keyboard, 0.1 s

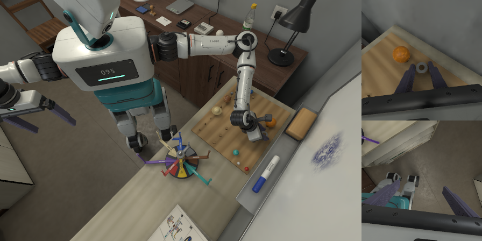R -494 510 262, 0 100 0, -98 0 -19, 128. L 377 757 316, 67 74 5, 7 0 -100, 40. Base. Camera 785, -4 88 47, 100 5 0

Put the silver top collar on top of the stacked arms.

L> x40
